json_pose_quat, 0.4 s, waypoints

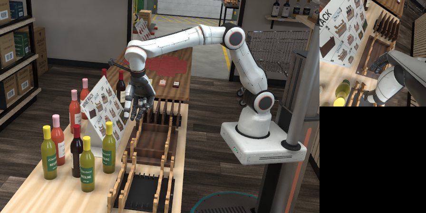R 676 30 241, 23 41 -88, -48 -74 -47, 76, tips 21 18 177, 34 115 178, 9 115 179, -14 57 94, -30 56 85. Base. Camera 849 1362 897, -20 -89 -41, -98 19 6
{"arm": {"position": [0.676, 0.030, 0.241], "rotation": [0.234, -0.932, 0.272, -0.055], "gripper": 0.076, "thumb": [0.021, 0.018, 0.177], "index": [0.034, 0.115, 0.178], "middle": [0.009, 0.115, 0.179], "ring": [-0.014, 0.057, 0.094], "little": [-0.030, 0.056, 0.085]}, "base": [0.000, 0.000, 0.000]}

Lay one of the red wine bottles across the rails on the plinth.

{"arm": {"position": [0.736, 0.034, 0.261], "rotation": [0.268, -0.959, 0.051, -0.083], "thumb": [0.021, 0.017, 0.177]}}
